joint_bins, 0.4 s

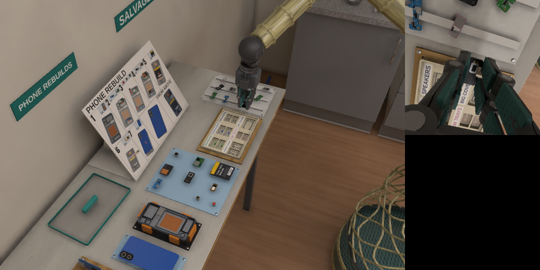R joints 123 23 50 93 -58 -67 -26, 794 -68 916, 0 0 -100, -98 21 0, 18. Torso joints 522. Base. Camera 720 1119 1904, 14 -70 -70, -98 -20 0

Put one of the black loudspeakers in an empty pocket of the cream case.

116 109 131 105 132 129 127 33 129 128 128 128
